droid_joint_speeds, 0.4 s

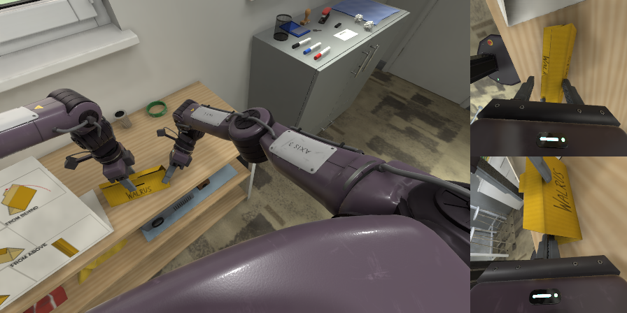R joints 69 -8 -110 18 -62 63 49, 508 83 27, -42 71 -57, 81 0 -59, 1. L joints 94 30 -113 81 -73 11 51, 516 178 81, -11 -1 -99, 99 0 -11, 58. Torso joints 712. Base. Camera 122 -25 650, 51 -21 -83, -38 -93 0

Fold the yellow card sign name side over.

[0.00, 0.00, -0.01, 0.00, 0.01, 0.01, 0.01, 1.00, 0.00, 0.00, 0.00, 0.01, 0.00, -0.01, 0.01, 0.70, 0.000, 0.000, 0.000, 0.000]
